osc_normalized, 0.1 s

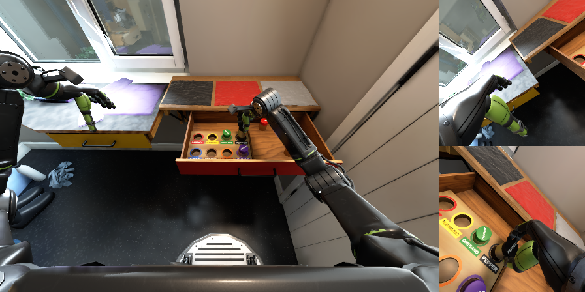R 588 -105 94, 1 1 -100, 98 20 1, 33, tips 15 21 124, 24 68 125, 6 70 125, -10 42 56, -22 42 51. L 480 383 239, 0 0 -100, -100 0 0, 96, tips 15 12 123, 21 -106 124, 4 -106 125, -13 -107 122, -28 -104 102. Base. Head 0 50. Camera 99 2 543, 64 0 -77, 0 -100 0

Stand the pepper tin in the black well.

[0.001, 0.001, -0.019, 0.000, 0.000, 0.000, 0.63, 0.000, 0.000, 0.000, 0.000, 0.000, 0.000, 0.000, 0.000, 0.000, 0.000, 0.000, 0.000, 0.000, 0.000, 0.000, 0.000, 0.000, 0.000, 0.000, 0.000, 0.000, -1.00, 0.000, 0.000, 0.000, 0.000, 0.000, 0.000, 0.000, 0.000, 0.000, 0.000, 0.000, 0.000, 0.000, 0.000, 0.000, 0.000, 0.000, 0.000, 0.000, 0.000]
